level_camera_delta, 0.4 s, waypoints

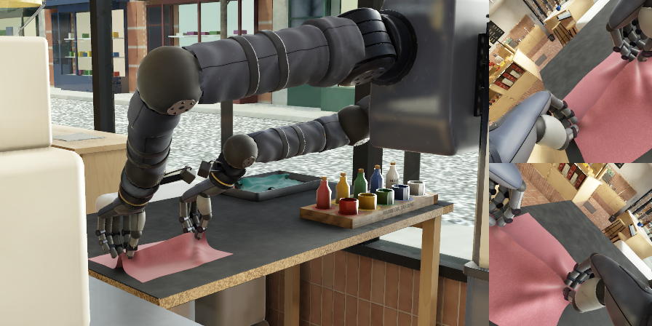R -106 396 1410, -2 100 1, -83 -2 55, 0, tips 16 42 122, 21 56 124, 5 58 124, -13 54 121, -28 56 110. L -233 394 1270, -4 100 4, 57 5 -82, 0, tips 16 -41 122, 21 -55 124, 4 -56 124, -13 -52 122, -28 -54 109. Base. Camera 430, 0 17 99, 100 0 0

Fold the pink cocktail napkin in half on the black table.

R500496500t500502499i500497499m500500500r500501500l500500500 L501497500500499500499t500498499i500503499m500501500r500500500l500500500 B500500500
